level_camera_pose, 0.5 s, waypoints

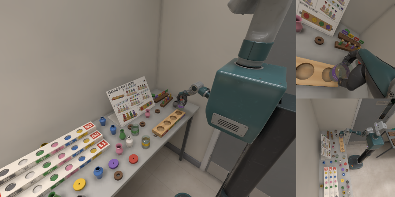R 301 652 996, -2 100 0, -51 -1 86, 47, tips 15 15 124, 25 77 125, 6 77 125, -10 41 57, -22 41 52. Base. Camera 780, 2 53 85, 100 -3 0
R575663499498600500449499586047t500500500i500500500m500500500r500500500l500500500 B500500500

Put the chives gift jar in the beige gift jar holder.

R572668496499600500452500588033t505546484i497476494m499475492r499501499
